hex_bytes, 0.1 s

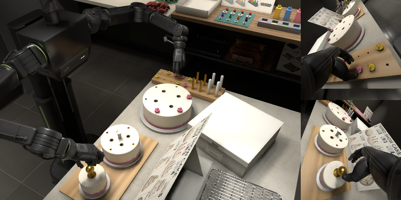R -224 753 523, 0 100 0, 92 1 40, 44, tips 13 11 104, 20 67 105, 5 68 105, -8 34 56, -18 32 50. L 118 834 1170, 0 100 0, 11 0 99, 32, tips 12 -17 104, 20 -62 106, 6 -61 105, -8 -34 55, -18 -33 50. Base. Camera 1811, -2 67 74, 100 2 0

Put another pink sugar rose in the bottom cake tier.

80080080080080080075C8008008008008008008008008008008008008008008007FC8028248008008009B0800800800800800800800800800800800800800800800800800800
